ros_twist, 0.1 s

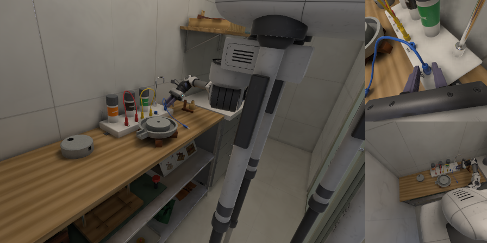R 749 -345 878, 28 69 -67, 92 -39 -1, 28. Base. Camera 29 607 1325, 47 -77 -43, -82 -56 10

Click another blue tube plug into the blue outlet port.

twist: {linear: {x: -0.010, y: -0.019, z: 0.034}, angular: {x: 0.00, y: 0.00, z: 0.00}}
gripper: {position: 0.028}
cmd_vel: {linear: {x: 0.000, y: 0.000}, angular: {z: 0.00}}
